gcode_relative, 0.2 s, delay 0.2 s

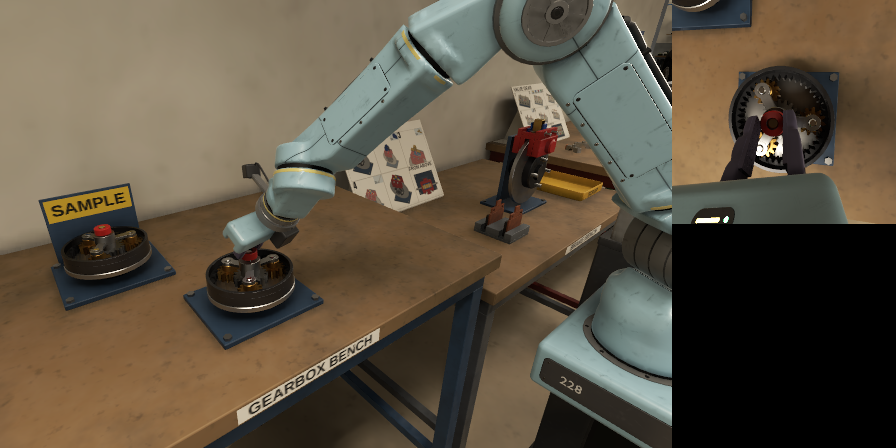R 460 -486 112, 13 -61 -78, -98 -22 1, 26. Base. Camera 741 65 431, -58 -70 -42, -77 64 1

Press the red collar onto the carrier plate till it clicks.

G91 G1 X0.8 Y0.2 Z-6.3 A-0.2 B0.2 C0.0 S0.0
